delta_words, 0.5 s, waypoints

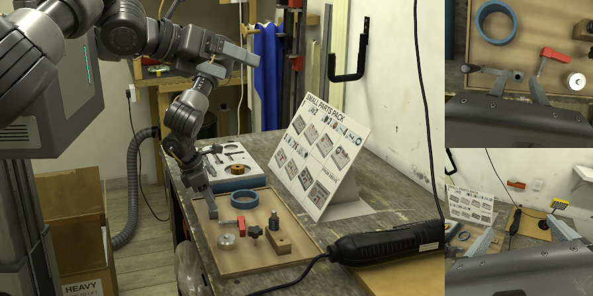R 14 188 842, 84 43 33, 48 -34 -81, 110. L -58 656 1206, 37 93 5, 14 0 -99, 44. Camera 722, -2 38 93, 100 4 0

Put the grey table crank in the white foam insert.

R away 1 tipaway 0 L down 22 away 2 tipaway 0
